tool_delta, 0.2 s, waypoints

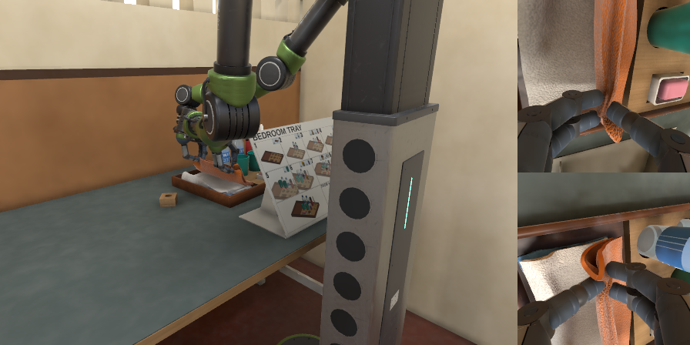R -230 346 1245, 28 91 31, 62 -41 67, 1, tips 0 -8 142, 12 10 146, -12 10 145. L -97 346 1122, 28 91 30, 62 -42 67, 3, tips 0 10 143, 12 -9 144, -12 -10 145. Base. Camera 448, 0 31 95, 100 0 0

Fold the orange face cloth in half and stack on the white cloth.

R499481504504501498499t500514493i500485493m500486493 L500485505504501498497t500483491i500511495m500513494 B500500500
